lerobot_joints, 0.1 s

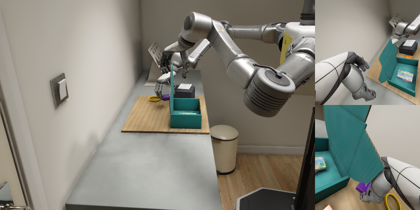R joints 82 47 -95 98 70 -28 41, 696 -44 931, -9 14 -99, 73 68 3, 48, tips 13 15 134, 25 80 135, 7 78 135, -11 75 131. L joints 40 78 -14 131 84 -73 38, 558 284 1168, 2 -17 -99, -90 42 -9, 69, tips 12 -8 134, 25 -93 136, 7 -94 136, -11 -94 132. Torso joints 743. Base. Camera 311 1299 1449, 29 -88 -38, -95 -30 -3
{"right_j1.pos": 81.5, "right_j2.pos": 47.3, "right_j3.pos": -95.1, "right_j4.pos": 98.3, "right_j5.pos": 69.7, "right_j6.pos": -28.1, "right_j7.pos": 40.6, "right_grip.pos": 46, "right_thumb_x.pos": 12.7, "right_thumb_y.pos": 14.6, "right_thumb_z.pos": 134.0, "right_index_x.pos": 25.1, "right_index_y.pos": 80.4, "right_index_z.pos": 135.3, "right_middle_x.pos": 6.8, "right_middle_y.pos": 77.5, "right_middle_z.pos": 135.2, "right_ring_x.pos": -11.1, "right_ring_y.pos": 74.8, "right_ring_z.pos": 131.1, "left_j1.pos": 40.2, "left_j2.pos": 77.9, "left_j3.pos": -14.0, "left_j4.pos": 131.4, "left_j5.pos": 83.5, "left_j6.pos": -73.0, "left_j7.pos": 37.6, "left_grip.pos": 67, "left_thumb_x.pos": 11.6, "left_thumb_y.pos": -8.0, "left_thumb_z.pos": 133.9, "left_index_x.pos": 24.9, "left_index_y.pos": -93.3, "left_index_z.pos": 135.6, "left_middle_x.pos": 6.9, "left_middle_y.pos": -93.8, "left_middle_z.pos": 135.5, "left_ring_x.pos": -11.2, "left_ring_y.pos": -93.8, "left_ring_z.pos": 131.7, "t1.pos": 743.1, "forward.pos": 0.0, "left.pos": 0.0, "turn_left.pos": 0.0}

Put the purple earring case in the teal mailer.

{"right_j1.pos": 81.5, "right_j2.pos": 47.3, "right_j3.pos": -95.1, "right_j4.pos": 98.3, "right_j5.pos": 69.7, "right_j6.pos": -28.1, "right_j7.pos": 40.6, "right_grip.pos": 32, "right_thumb_x.pos": 13.7, "right_thumb_y.pos": 30.6, "right_thumb_z.pos": 132.0, "right_index_x.pos": 24.2, "right_index_y.pos": 71.4, "right_index_z.pos": 134.3, "right_middle_x.pos": 6.5, "right_middle_y.pos": 71.5, "right_middle_z.pos": 133.6, "right_ring_x.pos": -11.1, "right_ring_y.pos": 72.8, "right_ring_z.pos": 130.6, "left_j1.pos": 40.2, "left_j2.pos": 77.9, "left_j3.pos": -14.0, "left_j4.pos": 131.4, "left_j5.pos": 83.5, "left_j6.pos": -73.0, "left_j7.pos": 37.6, "left_grip.pos": 67, "left_thumb_x.pos": 11.0, "left_thumb_y.pos": -7.6, "left_thumb_z.pos": 133.9, "left_index_x.pos": 24.9, "left_index_y.pos": -93.2, "left_index_z.pos": 135.6, "left_middle_x.pos": 6.8, "left_middle_y.pos": -93.9, "left_middle_z.pos": 135.6, "left_ring_x.pos": -11.2, "left_ring_y.pos": -94.0, "left_ring_z.pos": 131.7, "t1.pos": 743.1, "forward.pos": 0.0, "left.pos": -0.2, "turn_left.pos": 0.0}
